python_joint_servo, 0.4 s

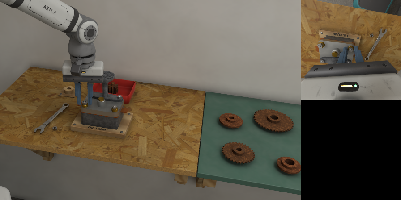R joints 24 9 118 0 53 134, 445 -168 100, 0 0 -100, -39 92 0, 21. Torso joints 358. Camera -359 -632 685, 81 26 -53, 34 -94 6
arm.servo_j([0.412, 0.163, 2.053, 0.000, 0.929, 2.332])
arm.gripper.move(0.021)
torso.move(0.358)

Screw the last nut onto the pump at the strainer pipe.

arm.servo_j([0.402, 0.131, 2.037, -0.016, 0.968, 1.956])
